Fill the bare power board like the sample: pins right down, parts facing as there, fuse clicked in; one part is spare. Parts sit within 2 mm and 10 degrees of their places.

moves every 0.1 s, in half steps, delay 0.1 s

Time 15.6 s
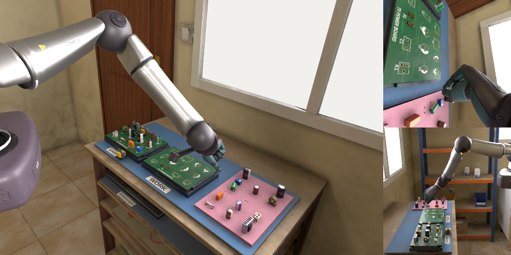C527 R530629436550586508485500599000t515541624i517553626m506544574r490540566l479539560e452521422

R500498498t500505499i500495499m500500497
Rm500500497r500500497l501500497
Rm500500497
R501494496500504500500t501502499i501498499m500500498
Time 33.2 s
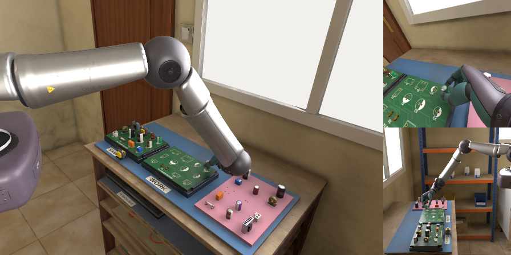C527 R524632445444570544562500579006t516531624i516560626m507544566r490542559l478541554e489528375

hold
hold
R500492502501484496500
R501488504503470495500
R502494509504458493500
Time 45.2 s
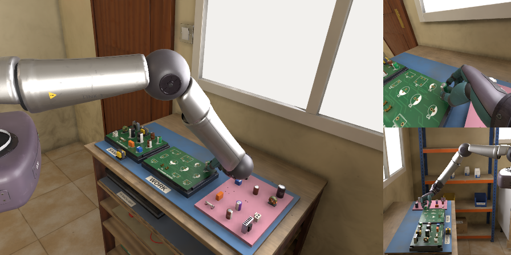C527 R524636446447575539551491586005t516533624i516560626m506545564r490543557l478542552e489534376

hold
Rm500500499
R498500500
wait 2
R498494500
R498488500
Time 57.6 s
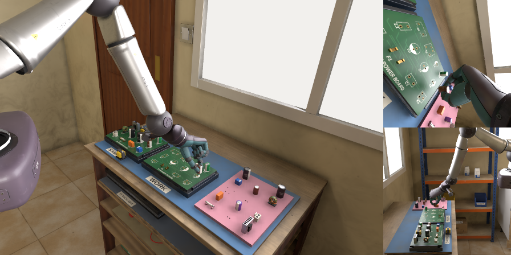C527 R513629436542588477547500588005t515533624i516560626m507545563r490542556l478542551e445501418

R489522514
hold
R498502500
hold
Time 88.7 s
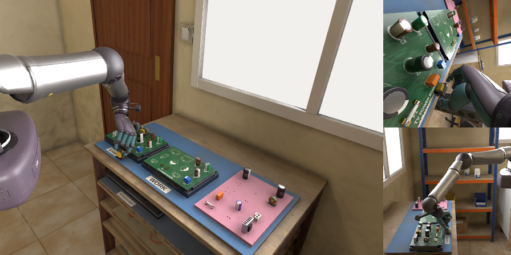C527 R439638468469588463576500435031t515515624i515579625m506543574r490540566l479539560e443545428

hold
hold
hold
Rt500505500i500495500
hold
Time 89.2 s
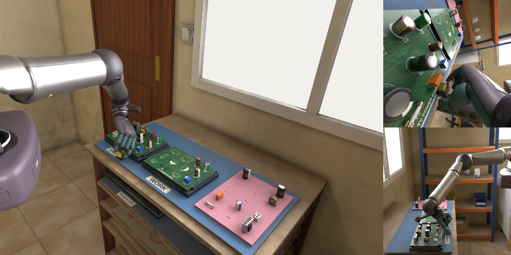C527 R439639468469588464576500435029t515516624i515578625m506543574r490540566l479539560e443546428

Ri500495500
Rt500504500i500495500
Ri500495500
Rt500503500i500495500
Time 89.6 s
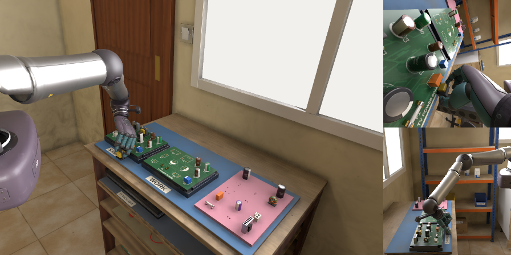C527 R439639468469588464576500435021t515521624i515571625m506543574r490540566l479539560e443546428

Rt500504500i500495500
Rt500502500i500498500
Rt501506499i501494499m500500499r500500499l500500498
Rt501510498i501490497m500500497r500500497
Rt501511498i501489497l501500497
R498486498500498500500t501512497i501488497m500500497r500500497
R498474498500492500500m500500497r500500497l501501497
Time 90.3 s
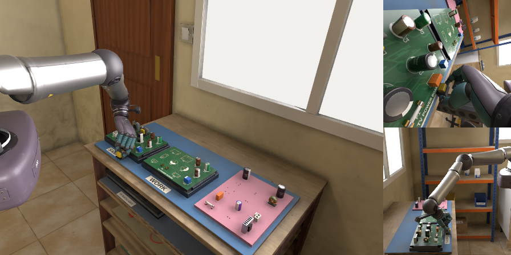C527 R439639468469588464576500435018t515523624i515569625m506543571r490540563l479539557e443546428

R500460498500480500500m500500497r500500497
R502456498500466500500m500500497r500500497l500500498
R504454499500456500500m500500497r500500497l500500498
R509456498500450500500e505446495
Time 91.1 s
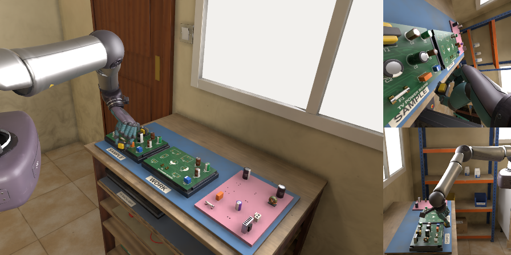C527 R443628468485588454595500469018t515523624i515569625m506543564r491541558l479541552e446531427

R532476495500450500500
R534480495500448500500
R536486494500450500500m500501499r500501499
R536488494500448500500e523464478
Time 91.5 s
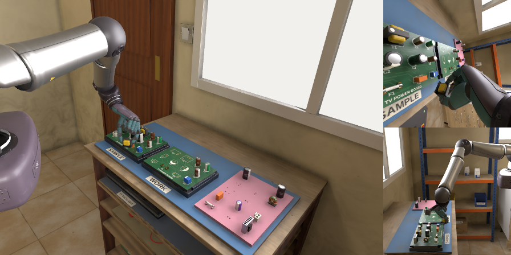C527 R448624467499588452600500497019t515523624i515569625m506544563r490542557l478542552e448523425

R537492492500450500500
R539494490500448500500
R539494492502450500500
R539496492502448500500
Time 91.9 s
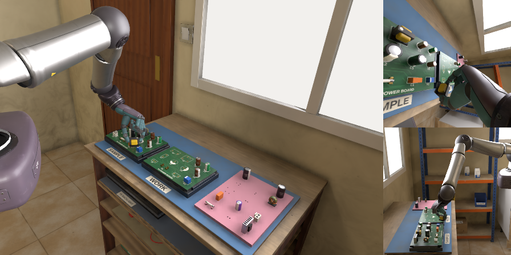C527 R455623466512588453597500525019t515523624i515569625m506545562r490542556l478542551e452517421

R539496492502450500500
R539498490500448500500
R539498490500450498500e527472469
R539498490500448498500
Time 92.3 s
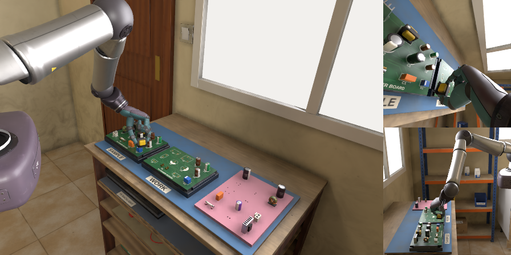C527 R462623466524588459586500551019t515523624i515569625m506545562r490542556l478542551e455511416

R539498490500450500500
R539498490500450500500
R539498490500450500500
R539498490502448500500
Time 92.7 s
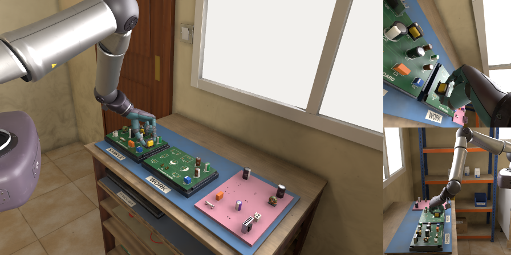C527 R469623465535588467568500573019t515523624i515569625m506545562r490542556l478542551e460506410

R541498489502448500500
R541498489502448500500
R541498489500450500500e538484449
R539498488500450500500
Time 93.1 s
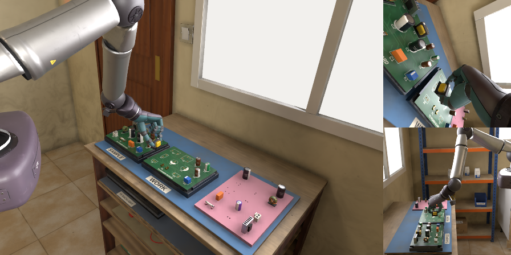C527 R476623464543588479545500589019t515523624i515569625m506545562r490542556l478542551e464502403

R541498489500450500500
R541498489500448500500
R541498489500448500500
R541498489500448500500
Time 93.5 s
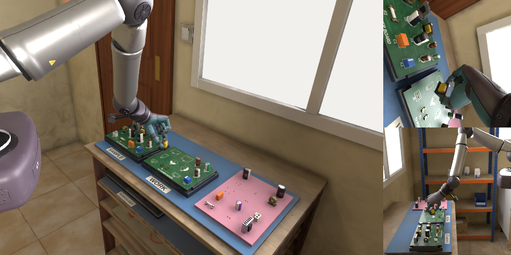C527 R483623464547588491518500598019t515523624i515569625m506545562r490542556l478542551e471501394

R541498489502448500500e562522413
R541498489502450502500e575544392
R544498487502450502500e581562376
R545496490502450500500e569564382
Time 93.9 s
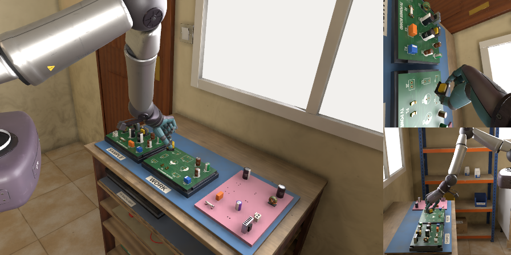C527 R489623463548588505490500599019t515523624i515569625m506545562r490542556l478542551e482506379

R547496490502448498500e553560399
R547498490502448498500e535546424
R545504490502448500500
R543508489500448500500
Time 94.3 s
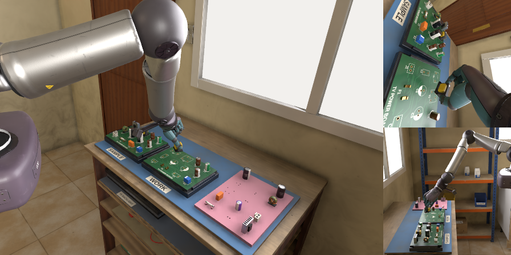C527 R496623462545588518462500593019t515523624i515569625m506545562r490542556l478542551e489514365

R537516492500450500500e508522493
R530524492500450500500e503522513
R520532494502454502500e502526527
R513536495502458502500e501530531
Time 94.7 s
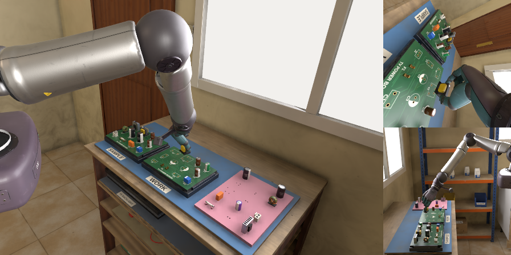C527 R502626461538588529438500579019t515523624i515569625m506545562r490542556l478542551e490518365

R507526495502472500500e501522525
R501514496500484500500e499510516
hold
hold
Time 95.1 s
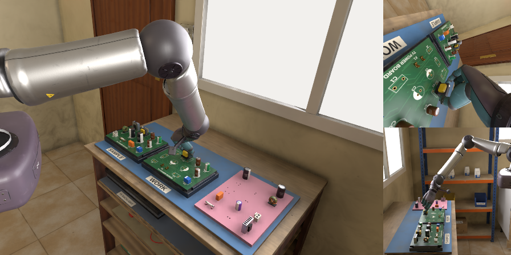C527 R503631461532588536427499568019t515523624i515569625m506545562r490542556l478542551e490520368

hold
hold
R500500502501500496500
R499502504501498494500
R499504506501498494500e497502512
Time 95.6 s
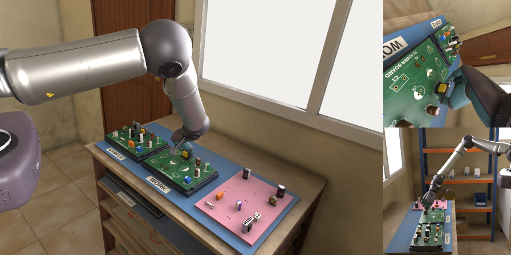C527 R503631461533588535426500568019t515523624i515569625m506545562r490542556l478542551e490520368

R501504506e496500518
R501504506e495500521
R501504504e496500520
R500506500e497502516
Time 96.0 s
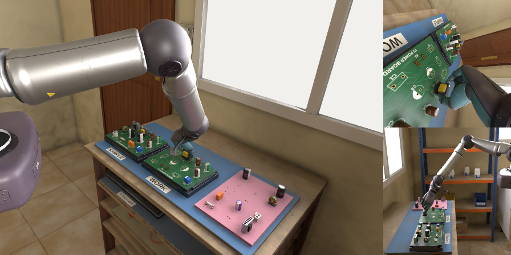C527 R504632463534587536426501567019t515523624i515569625m506545562r490542556l478542551e489520371

R498508498e497502512
R497508495e497502512
R497510495e498504510
hold
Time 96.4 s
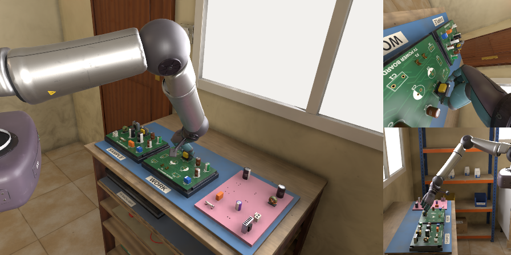C527 R504633463534587536426501567019t515523624i515569625m506545562r490542556l478542551e489520373

hold
hold
hold
R498500498t500506499i501494499
Rt501500500i500499500
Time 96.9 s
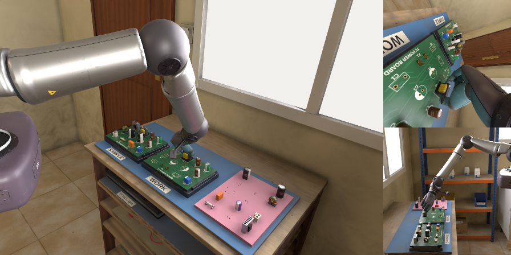C527 R504634463534587536426501567020t514522624i514569625m506545562r490542556l478542551e489521373

Rt500498500i500502500
Rt500496500i500504500
Rt500494500i500507500m500499503r500499502l500499501
Rt501496500m500499506r500497503l500498504
Rr500499506l500499503
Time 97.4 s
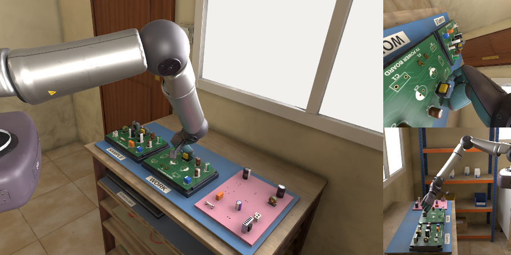C527 R503634462534587536426501567028t514517624i514576625m506544565r490541558l478541553e489521373

Ri501501500m500500506r500499504l501499506
R498488498m500500506r500500503
R498468498r500500502l501499504e490468508
R501444496r500500502e480442514
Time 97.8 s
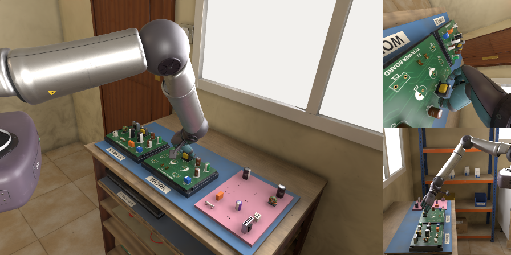C527 R503633462534587536426501567029t515516624i515577625m506544573r490540563l479539558e488520373

R501422494m500500501r500500502e469420518
R518424475r500500502e473424502
R544446442r500500502e487448475
R569472411e504476452
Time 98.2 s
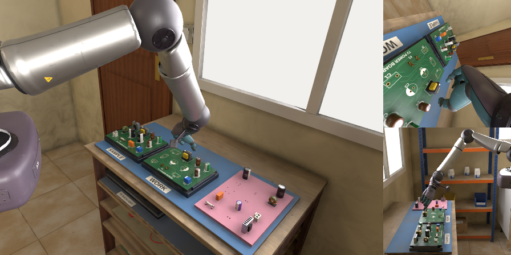C527 R506622460534587536426501567029t515516624i515577625m506544574r490540565l479539559e484508373

R584490389
R587496386
R589498384
R587500384500500502500
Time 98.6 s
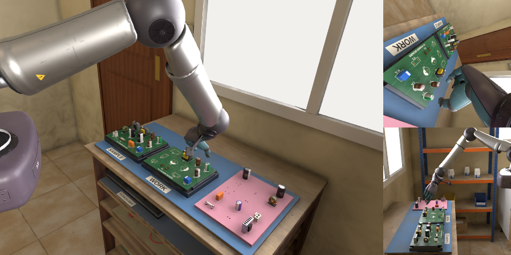C527 R519621442534587536426501567029t515516624i515577625m506544574r490540566l479539559e486507364

R589500384
R587500384500502502500
R587498384
R587498384
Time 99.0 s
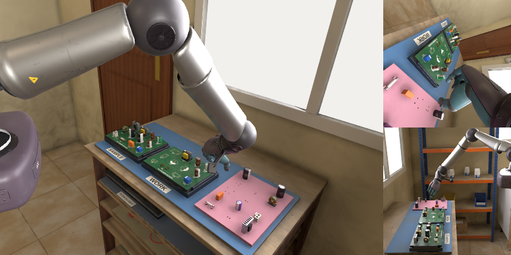C527 R534621424534587536426500568029t515516624i515577625m506544574r490540566l479539559e488509357

R589498384
R589500384e515544477
R587502386500500502500e517556479
R581518395
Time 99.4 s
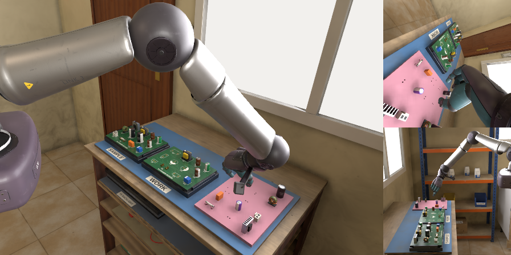C527 R548621406533587536426500568029t515516624i515577625m506544574r490540566l479539559e491516352

R567546410
R547572435
R527586463
R510574484
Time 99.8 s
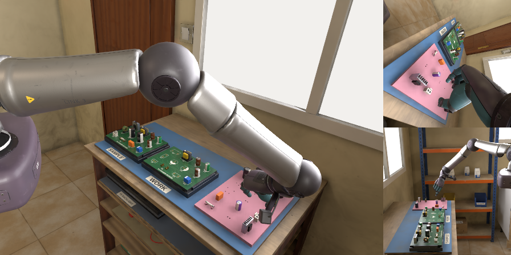C527 R557630394532588536426499568029t515516624i515577625m506544574r490540566l479539559e493531350

R501548496
hold
hold
hold
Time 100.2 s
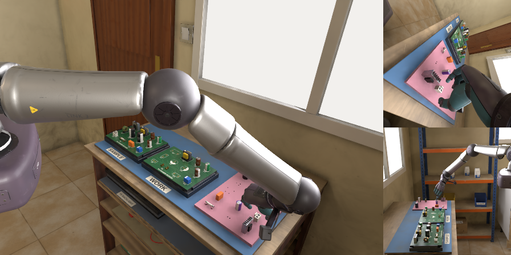C527 R558636393533587536426500568029t515516624i515577625m506544574r490540566l479539559e494537350

hold
hold
hold
R498496502
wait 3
R498500502t500505500i500495500
R498504502500498498500
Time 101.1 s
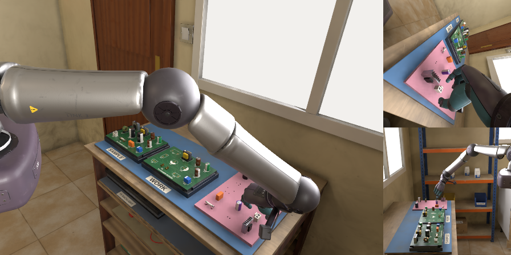C527 R558636393533587536426500568029t515516624i515577625m506544574r490540566l479539559e494536350

R498514502t500505500i500495500
R498524500t500504500i500496500
R498526500t500504500i500496500
R498524500t500504500e499528514
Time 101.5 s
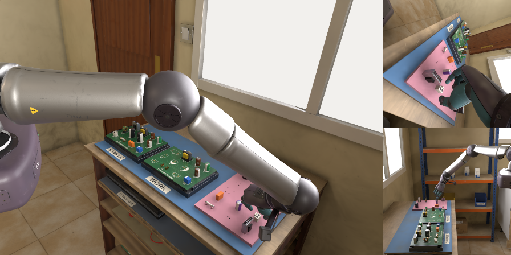C527 R558638394533587536426500567020t515522624i515571625m506544574r490540566l479539559e494539350

Ri500497499e499518512
Rt500507499i500493499m500500498r500501498l500500498
Rt500501500i500498500m500499500r500501500l500501500
Rt500505499i500495499m500500499r500500499l500500499
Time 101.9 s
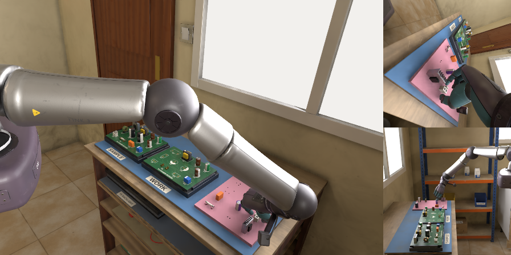C527 R558641394533587536426500567012t515528624i516565625m506544573r490541565l479539559e494541352

Rt500497501i500503501m500500502r500500501l500500501
hold
Rt500503501i500498501r500500501
Rt500506500
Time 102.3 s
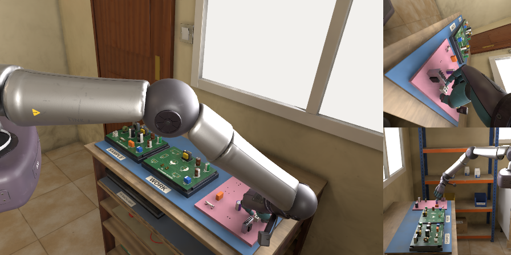C527 R558641394533587536426500567013t515527625i516567626m506544574r490541566l479539559e494541352

Rt500507500i500494500
Rt500506500i500494500
Rt499505500i500494500
Rt500502499i500497499
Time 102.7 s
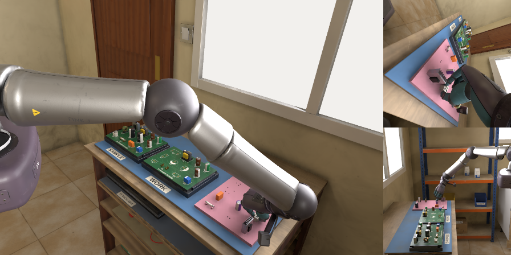C527 R558641394533587536426500567004t515533625i515561626m506544574r490540566l479539559e494541352

Rt501506498i501494498m500500499r500500499l500500499
Rt502511496i502490496m500500497r500500497l500500497
Rt501513496i502489496l501500497
Rm500500497r500500497
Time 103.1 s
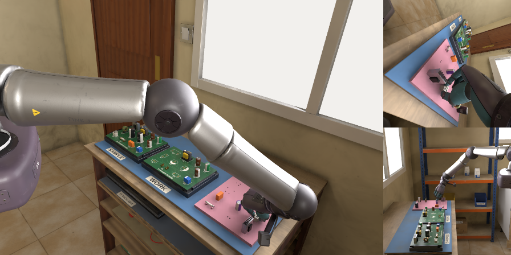C527 R558641394533587536426500567002t515535624i516560625m507544572r490540564l479539557e494541352

R496492499i502488496m500500497r500500497l501501498
R496478499500502500500m500500497l501500498
R493458503500508500500m500500497r500500497l500500498
R488438510500518500500m500500497r500500497l500500498
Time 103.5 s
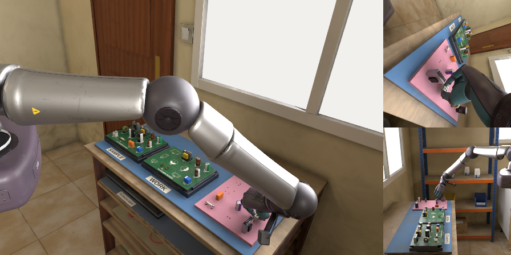C527 R558639394533587536427500568002t515534624i516559625m507544569r490540561l479539555e494538352

R470426524500530500500
R443426543500540500500m500500497r500501497l500501498
R417440561500548500500e468358495
R398462574500550500500t502512496m500500497
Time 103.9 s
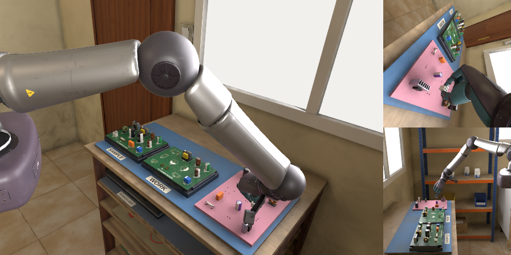C527 R552628399540587529441500581002t515534624i516559625m507544565r491541557l479540552e491517352

R388480580500552500500r499501499l500501499
R384492581500552500500
R396498571500546502500m500501499r499501499e488474452
R417500553500534502500e498500442
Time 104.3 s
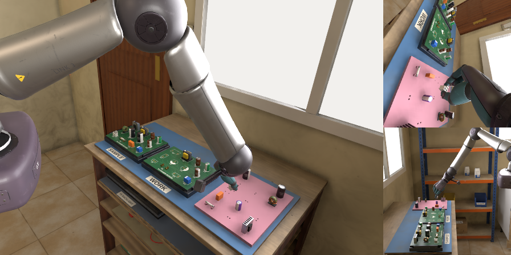C527 R535625412547587517466500594002t515535624i516560625m507544563r490542556l478541551e487505348

R441500536500524502500e505524431
R453500528500516502500e506522456
R457500527500514502500e498492518
R459498526500514502500e489466576
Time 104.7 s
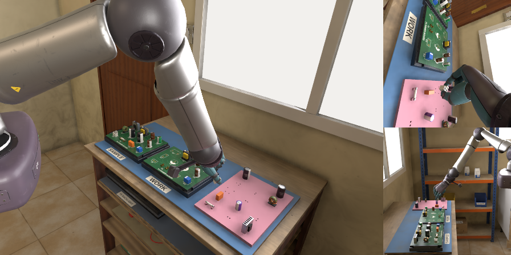C527 R527626417547587511478500597003t515535624i516560625m507545563r490542556l478541551e487507340

R459498530500518500500e481450615
R451498538500526498500e467446648
R438498548500532498500e453448668
R425498559498540498500
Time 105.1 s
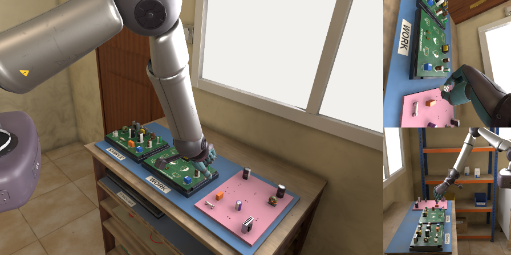C527 R519626423548588506489499599002t515535624i516560625m507545563r490542556l478541551e483498361

R413496569498546498500
R402496575498550498500
R395496577498552498500
R392498579498554498500
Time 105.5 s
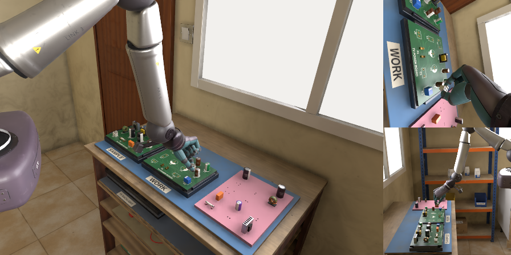C527 R504625434548587493514500599002t516535624i516560625m507545563r490542556l478541551e468493391

R392498581500554500500
R390498582500554500500e344504631
R390498582500554500500e340510612
R392504581500552500500e348518593
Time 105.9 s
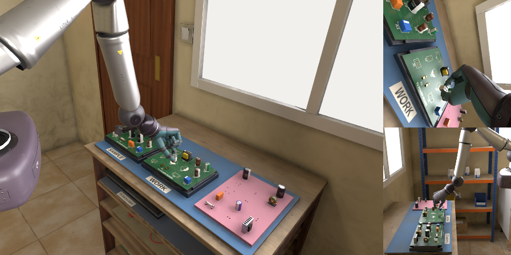C527 R488625447545587479542500591002t515535624i516560625m507545563r490542556l478541551e445493413

R399516576500550500500
R417530562502544500500
R445542537500534500500
R470544516500524502500
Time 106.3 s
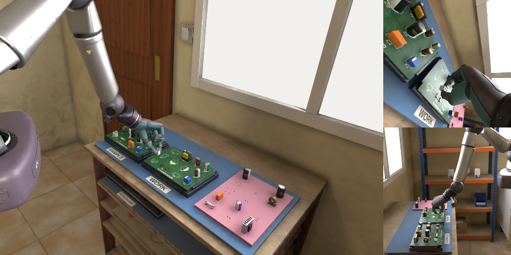C527 R474629457539587469563500578002t516535624i516560625m507545563r490542556l478541551e428499424

hold
R496514499
hold
hold
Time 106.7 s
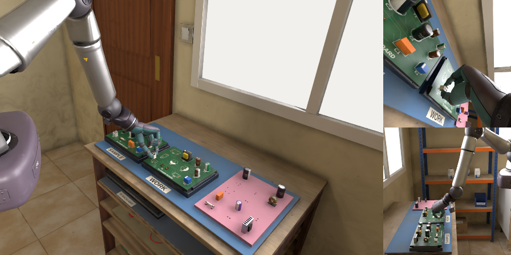C527 R472633458536587467567501574002t516535624i516560625m507545563r490542556l478541551e427502426

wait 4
R501500496
hold
hold
R500498498
hold
hold
R501500494502502498500
R502502492505504497500
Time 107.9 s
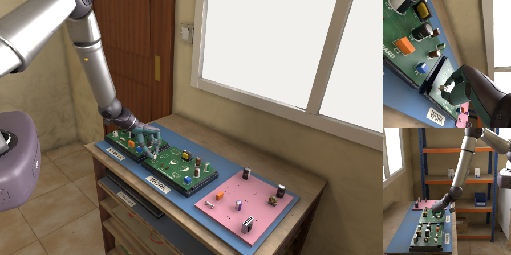C527 R472633458536587467567501574002t516535624i516560625m507545563r490542556l478541551e427503426

R504504491
R506506493
R508506493
R507506495
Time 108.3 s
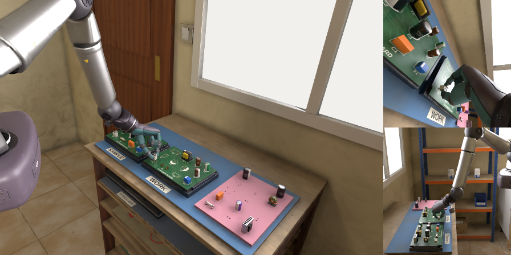C527 R473634457537587468568498573002t516535624i516560625m507545563r490542556l478541551e427504426

R503506497
R498508498
R496510499
R496510499
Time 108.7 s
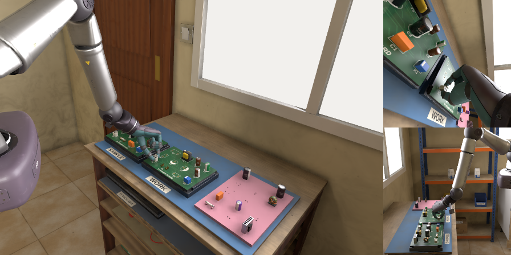C527 R474635457537587468568498573002t516535624i516560625m507545563r490542556l478541551e428505427

hold
hold
R498502498t503512496r500501500
hold
hold
